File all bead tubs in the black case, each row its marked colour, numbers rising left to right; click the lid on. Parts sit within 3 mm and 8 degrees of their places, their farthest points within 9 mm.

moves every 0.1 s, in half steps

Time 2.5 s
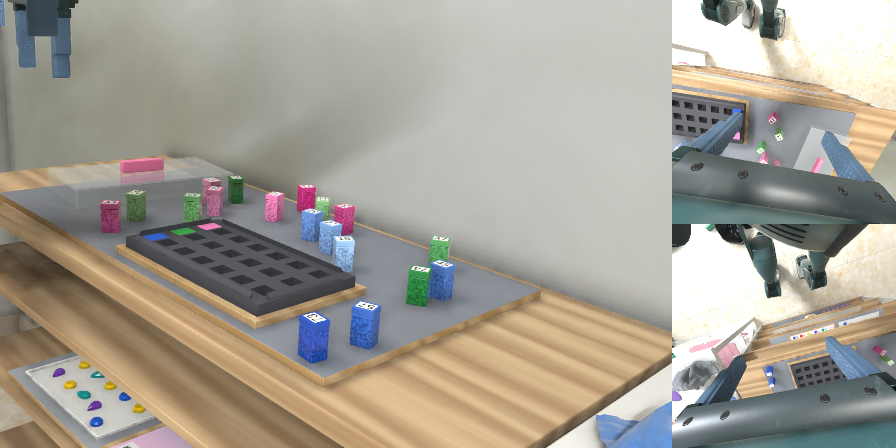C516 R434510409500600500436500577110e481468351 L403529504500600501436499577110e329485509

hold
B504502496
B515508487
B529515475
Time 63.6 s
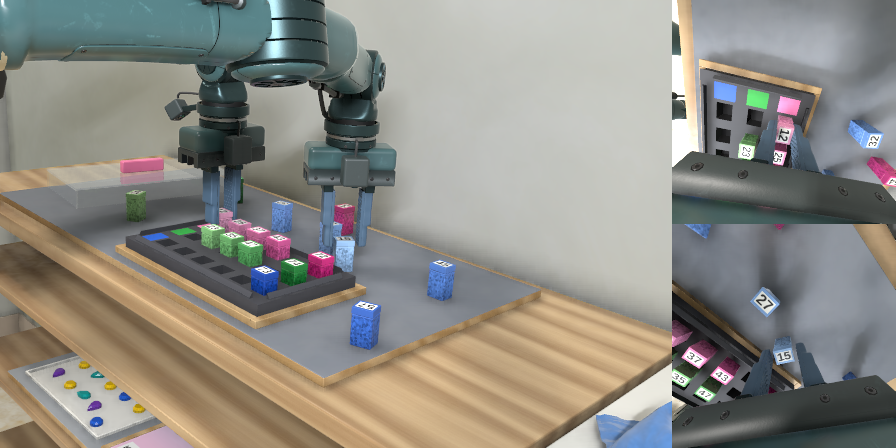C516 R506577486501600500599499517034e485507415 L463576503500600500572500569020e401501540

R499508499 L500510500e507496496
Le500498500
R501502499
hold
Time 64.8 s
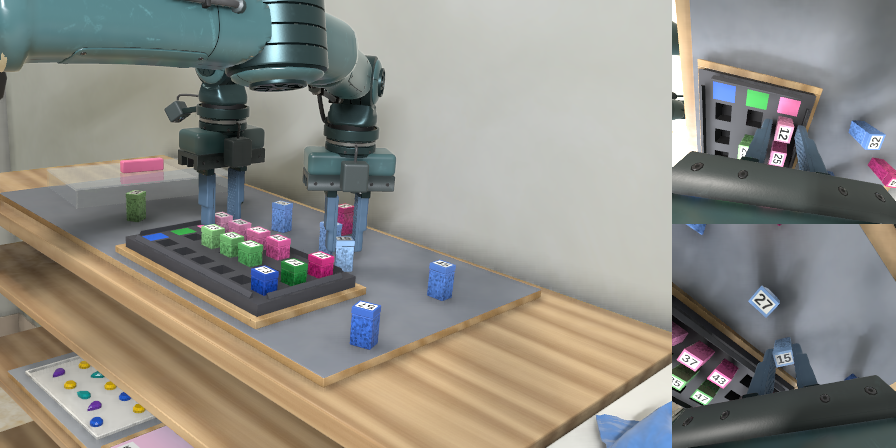C516 R506578486501600500599499517024e485508415 L463576503500600500572500569033e401500540

R497456500500502500500 L500466503
R484432501500508500500 L500456514500492500500
R465422501500516500500 L498456530500482500500
R434434501500532500500 L498472558500466500500
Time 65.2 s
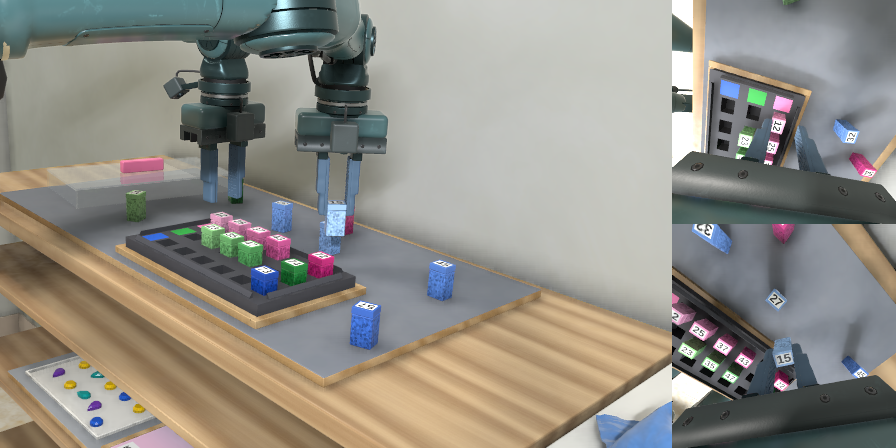C516 R501565486501600501600499509024e486501413 L462568507500600500566499575033e399497541

R407454502500546500500 L497488582500454500500
R388478504499554501500 L497500599500444500500
R383492504499558501500e489470511 L497502605501440501500e469500511
R381502502499560501500e483472517 L497500605501440501500e473498510
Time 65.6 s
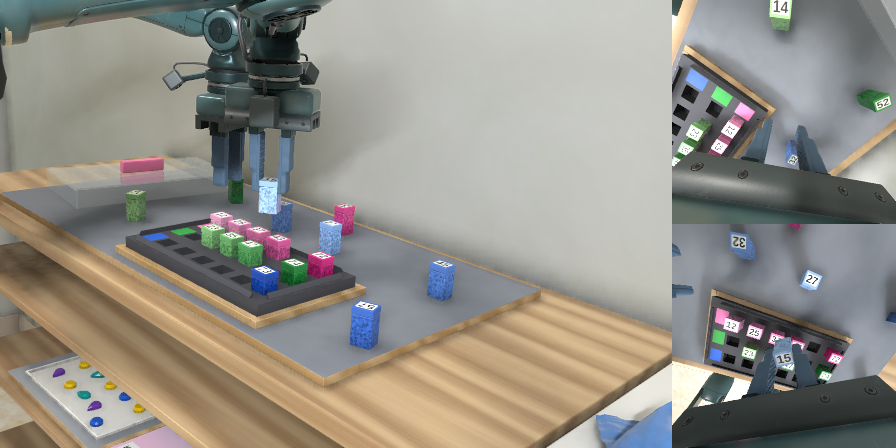C516 R478560487501600500596499470024e486493413 L462567527500600501532500595033e391497544

R381502502500560500500 L498498603500440500500e479500507
R384506502501558501500 L495500603500440500500e486504506
R388512504501556501500 L498502603500442500500
R409528502499546501500 L498508600500444500500
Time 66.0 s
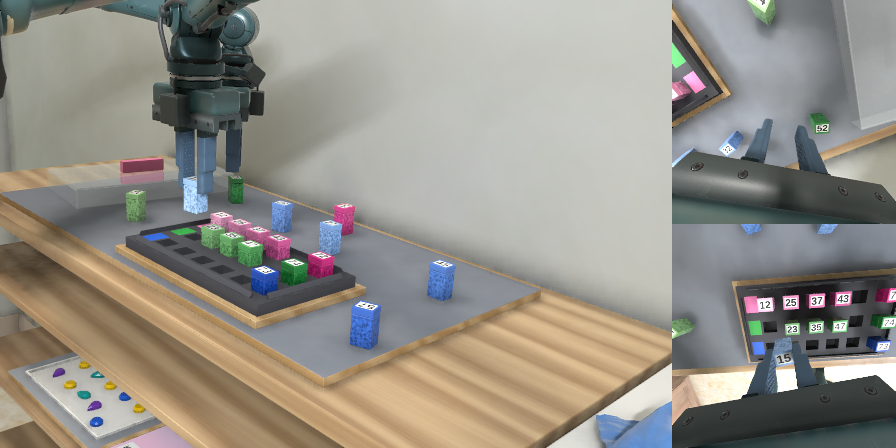C516 R455562488501600501576500435024e481489418 L461567548500600500490500599033e388497545

R435544502499534501500 L497516593503446500500
R465546501 L497522571503458500500
R489536500501506501500 L500522545501474499500
R500520500500502500500 L501514521500488500500
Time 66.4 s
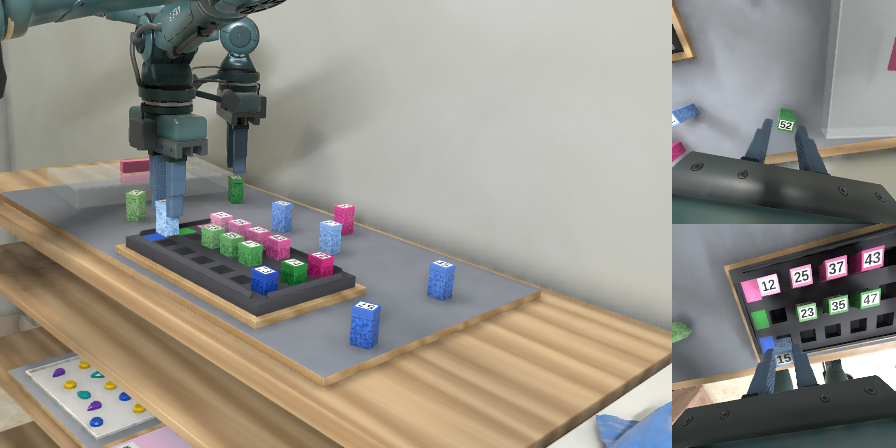C516 R448571488501600501569500427024e478492423 L461571561500600500464500593033e389501545

hold
R500500500
hold
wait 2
R500502500 L500502500
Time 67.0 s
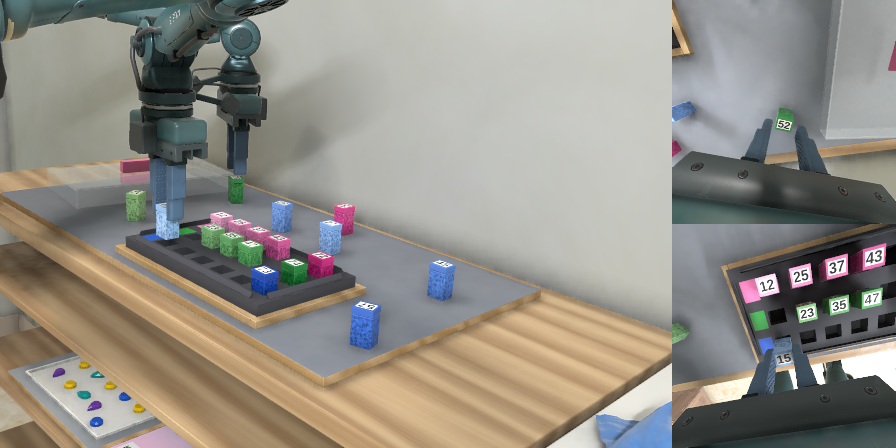C516 R448571488501600500569500427024e478493423 L461572562499600500463500593033e389501545

R500506500 L500506500
R500510500 L500510500
R500512500 L500510500
R500512500 L500510500
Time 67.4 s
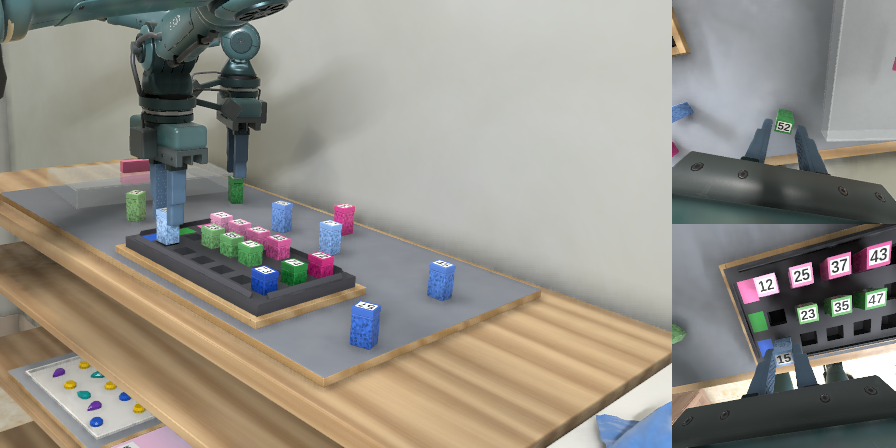C516 R448573488501600500569500427024e478494423 L461573562500600500463500593033e389502545

R500512500 L500512500
R500512500 L500512500
R500516500 L500512500
R500512500 L500512500
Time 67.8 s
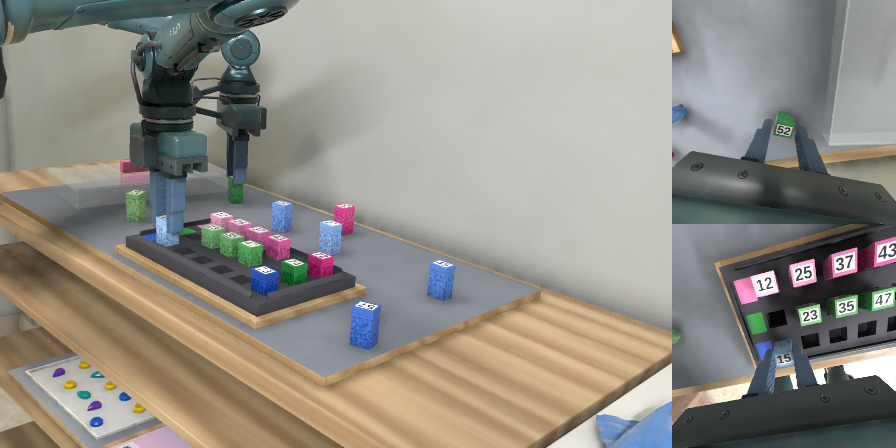C516 R448576488501600500569500427024e477495423 L461576562499600500463500593033e390503545

R500512500 L500512500
R500512500 L500512500
hold
hold
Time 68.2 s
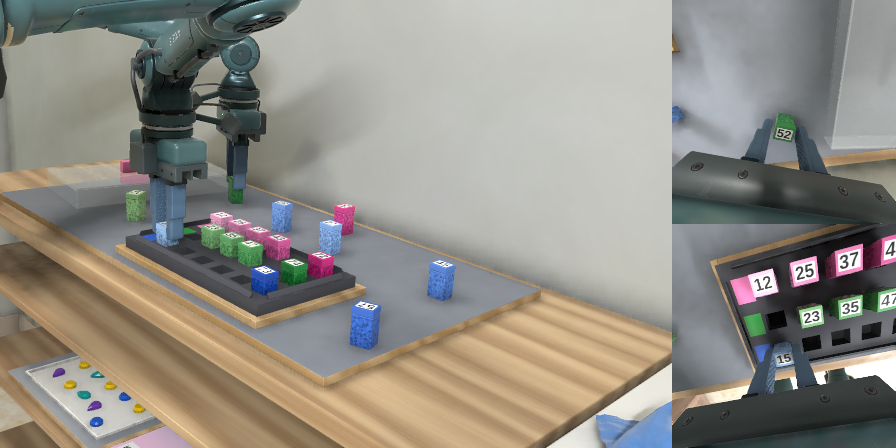C516 R448578488501600500569500427024e477496424 L461578562500600500463500593033e390504545

hold
R500500500500500500510 L500502500500500500484
R500498500
hold
hold
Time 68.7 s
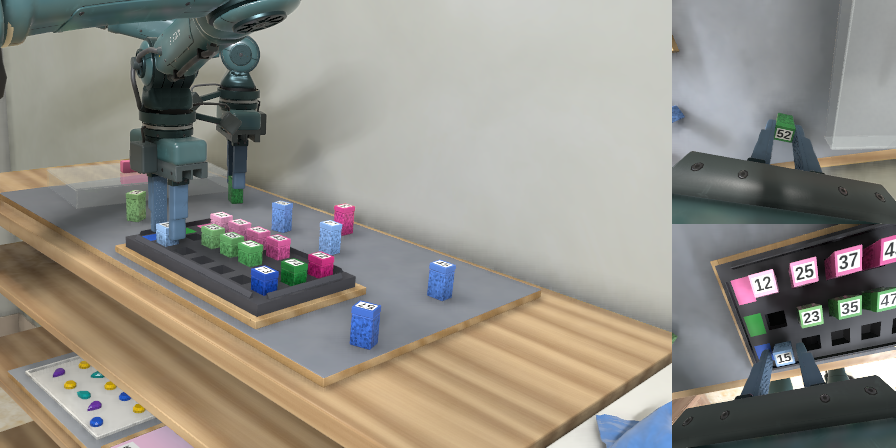C516 R448577488501600500569499427034e477496424 L461578562500600500463500593024e390504545

R500498500
R500494500 L500498500
R500480500e501498499 L500480500500500500490e497484500
R501468499e501482496 L500456497500502500500e496474501
